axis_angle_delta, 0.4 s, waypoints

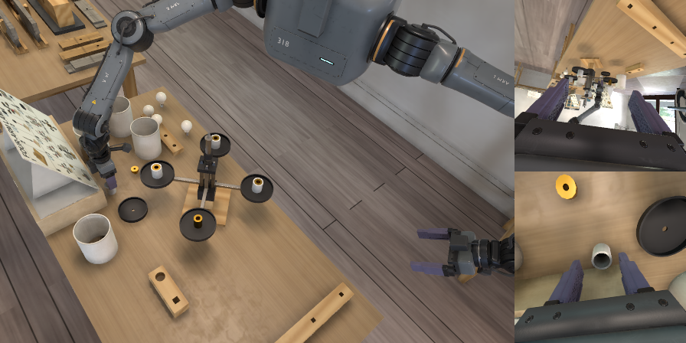R 475 -469 67, -1 0 -100, 33 94 0, 56. L 312 499 349, 7 -78 -62, 100 9 0, 94. Base. Camera 947 273 1145, -59 -24 -77, -51 85 12

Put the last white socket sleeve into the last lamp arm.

right position: 0.4 0.2 -3.6; rotation: 0.16 -0.99 -0.06 0.5
left position: 0.0 -0.1 0.0; gripper: 9.4
